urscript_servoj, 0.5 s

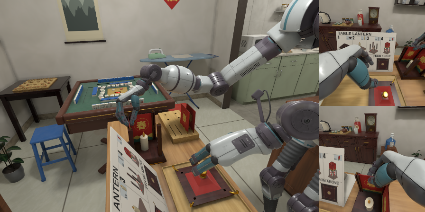R joints 50 25 -18 83 46 -64 28, 862 -205 192, 7 51 -85, 100 -8 3, 0, tips 21 49 153, 33 67 155, 9 69 154. L joints 42 45 -39 120 31 -65 78, 663 111 208, 14 -53 -84, -97 -24 -1, 57, tips 22 -20 153, 30 -97 154, 5 -97 154. Torso joints 538. Camera 888 447 576, -22 -87 -44, -97 26 -3
servoj([0.8663, 0.4446, -0.3115, 1.4431, 0.7979, -1.1129, 0.4887]) # right
rq_move(255) # right
set_thumb([0.021, 0.049, 0.153]) # right
set_index([0.033, 0.067, 0.155]) # right
set_middle([0.009, 0.069, 0.154]) # right
servoj([0.7355, 0.7784, -0.6838, 2.0964, 0.5398, -1.1311, 1.3639]) # left
rq_move(134) # left
set_thumb([0.022, -0.020, 0.153]) # left
set_index([0.030, -0.097, 0.154]) # left
set_middle([0.005, -0.097, 0.154]) # left
set_torso([0.538])

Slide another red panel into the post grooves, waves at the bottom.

servoj([0.8604, 0.4428, -0.3122, 1.4388, 0.7953, -1.1036, 0.4853]) # right
rq_move(249) # right
set_thumb([0.021, 0.047, 0.153]) # right
set_index([0.033, 0.069, 0.155]) # right
set_middle([0.009, 0.070, 0.154]) # right
servoj([0.7352, 0.7780, -0.6842, 2.0956, 0.5397, -1.1307, 1.3638]) # left
rq_move(132) # left
set_thumb([0.022, -0.019, 0.153]) # left
set_index([0.030, -0.096, 0.154]) # left
